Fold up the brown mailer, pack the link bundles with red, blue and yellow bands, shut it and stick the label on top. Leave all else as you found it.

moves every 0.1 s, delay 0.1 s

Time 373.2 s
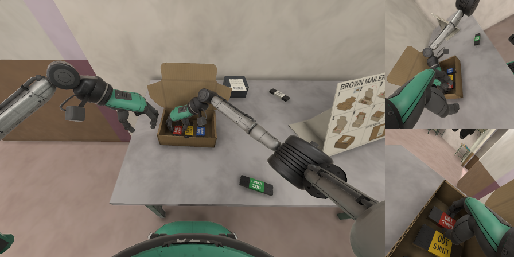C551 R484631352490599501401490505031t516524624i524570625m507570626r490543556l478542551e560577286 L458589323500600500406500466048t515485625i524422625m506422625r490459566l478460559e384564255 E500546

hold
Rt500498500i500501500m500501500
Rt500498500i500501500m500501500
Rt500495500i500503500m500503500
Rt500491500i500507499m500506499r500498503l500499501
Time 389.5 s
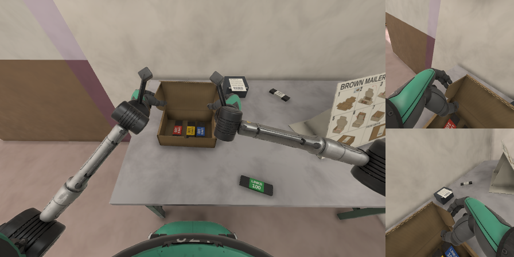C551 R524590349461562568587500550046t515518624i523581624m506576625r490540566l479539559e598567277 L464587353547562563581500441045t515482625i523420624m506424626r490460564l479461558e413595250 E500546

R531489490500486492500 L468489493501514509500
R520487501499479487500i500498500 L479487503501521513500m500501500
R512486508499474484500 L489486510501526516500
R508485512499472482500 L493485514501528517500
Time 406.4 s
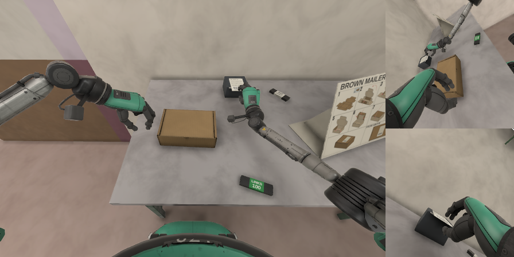C551 R561616398500553585500415553024t515528625i524566625m507566625r490540566l479539560e587583271 L457589323500600500406500466024t515472624i524434626m506434625r490460566l479461559e381556255 E500546

R500502516
R501500515
R500499513
R500499508
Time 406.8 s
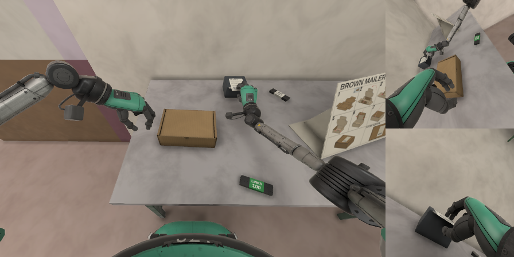C551 R561617404500553585500415553024t515528625i524566625m507566625r490540566l479539560e583581276 L457589323500600500406500466024t515472624i524434626m506434625r490460566l479461559e381556255 E500546

hold
hold
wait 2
Rt500504500i500497500m500497500
Rt500506500i500495500m500495500
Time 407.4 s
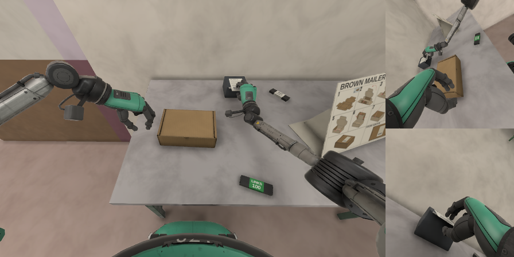C551 R561617406501553585500415553024t515528625i524566625m507566625r490540566l479539560e581580278 L457589323500600500406500466024t515472624i524434626m506434625r490460566l479461559e381556255 E500546

Ri500495500m500495500
Rt500505500i500495500m500495500
Rt500505500i500495500m500495500
Rt500505500i500494500m500495500
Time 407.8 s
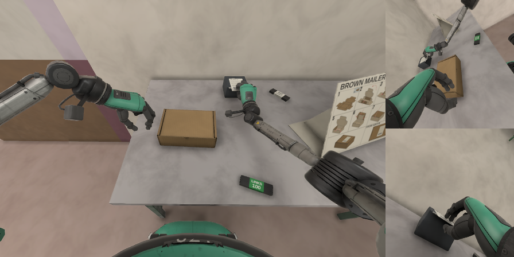C551 R561617406501553585500415553012t515534625i524561626m507560625r490540566l479539560e581580278 L457589323500600500406500466024t515472624i524434626m506434625r490460566l479461559e381556255 E500546

Rt500505500i500494500m500495500
Rt500505500i500494500m500499500
Ri500498499m500498499
R500498498t501507497i499496498m499496498r500500499l500500499
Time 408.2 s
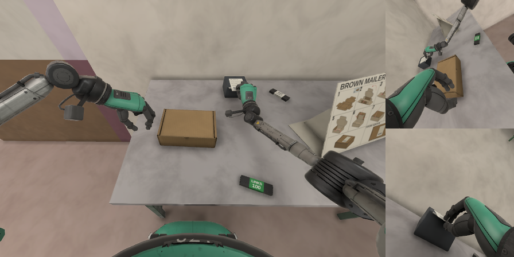C551 R561616406501553585500415553002t515539625i524555627m507556626r490540566l479539560e581580278 L457589323500600500406500466024t515472624i524434626m506434625r490460566l479461559e381556255 E500546

R500494495t501513495i498493497m499493497r500500497l500500497
R500492492t502516493i497490496m499491496l501500497
R500491490t501514494r500500497
R500488488i498489496m500491496r500500497l501501498
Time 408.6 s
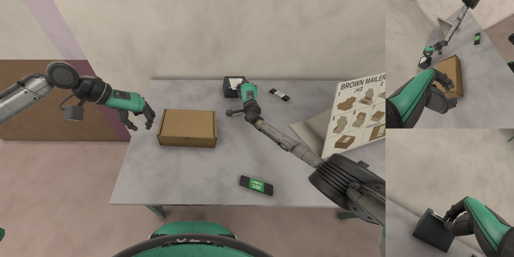C551 R561614404501553585500415553000t516543623i523554626m506555625r490540564l479539557e585581274 L457589323500600500406500466024t515472624i524434626m506434625r490460566l479461559e381556255 E500546

R501486488r500500497l501500498
R501483489i498491496r500500497l500500498
R500480489i498492497r500500497l500500498e517498489
R500474488
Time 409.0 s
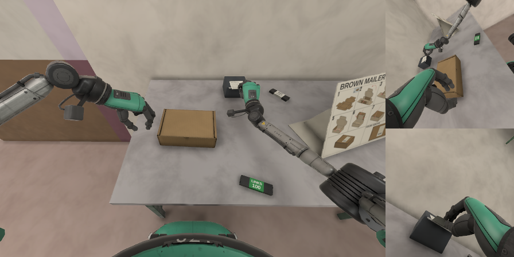C551 R561609400501553585500415553000t516542623i523552625m507553625r490540561l479540555e589582270 L457589323500600500406500466024t515472624i524434626m506434625r490460566l479461559e381556255 E500546

R500470487r500501497l500501498
R500467487
R500468488
R500468488t501514495r500501499l500501498
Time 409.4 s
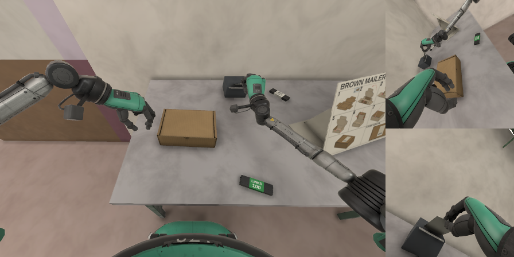C551 R561598395501553585500415553000t515542623i523552625m507553625r490541557l478541552e596580266 L457589323500600500406500466024t515472624i524434626m506434625r490460566l479461559e381556255 E500546

R500470489e518486495
R500480492e512489497
R500492497r499502499
hold
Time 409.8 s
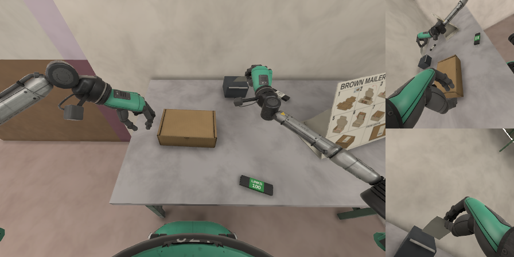C551 R561587391501553585500415553000t515542624i523552625m507553625r490542556l478542551e603576264 L457589323500600500406500466024t515472624i524434626m506434625r490460566l479461559e381556255 E500546

hold
R479496495 L499506511502500494500t500503500i500498500m500498500
R458492488500501500500 L498512521505501487500t500508500i500492500m500492500
R444490483500502499500 L496516526506501484500t500513500i500487500m500487500
